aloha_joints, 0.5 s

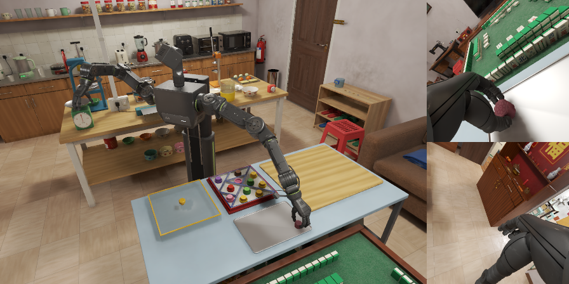R joints 52 117 -29 118 109 -69 13, 359 -439 400, 0 0 -100, 100 0 0, 81, tips 13 -10 103, 18 89 104, 3 90 105, -11 90 102, -24 88 86. L joints 64 77 -107 40 99 -25 35, 377 783 28, 0 0 -100, -47 -88 0, 28, tips 13 -18 105, 20 -58 106, 6 -59 105, -8 -34 55, -18 -33 50. Torso joints 732. Base. Camera 1255 842 934, -76 -40 -50, -45 89 -4
[1.114, 1.338, -1.874, 0.690, 1.722, -0.441, 0.610, 0.35, 0.013, -0.018, 0.105, 0.020, -0.058, 0.106, 0.006, -0.059, 0.105, -0.008, -0.034, 0.055, -0.018, -0.033, 0.050, 0.913, 2.046, -0.503, 2.051, 1.909, -1.197, 0.231, 1.00, 0.013, -0.010, 0.103, 0.018, 0.089, 0.104, 0.003, 0.090, 0.105, -0.011, 0.090, 0.102, -0.024, 0.088, 0.086, 0.732, 0.000, 0.000, 0.000]

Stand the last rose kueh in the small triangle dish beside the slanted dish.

[1.114, 1.338, -1.874, 0.690, 1.722, -0.441, 0.610, 0.12, 0.013, -0.026, 0.104, 0.020, -0.053, 0.105, 0.006, -0.055, 0.105, -0.008, -0.034, 0.053, -0.017, -0.033, 0.048, 0.913, 2.046, -0.503, 2.051, 1.909, -1.197, 0.232, 1.00, 0.013, -0.010, 0.103, 0.018, 0.089, 0.104, 0.003, 0.090, 0.105, -0.011, 0.090, 0.102, -0.024, 0.088, 0.086, 0.732, 0.000, 0.000, 0.000]
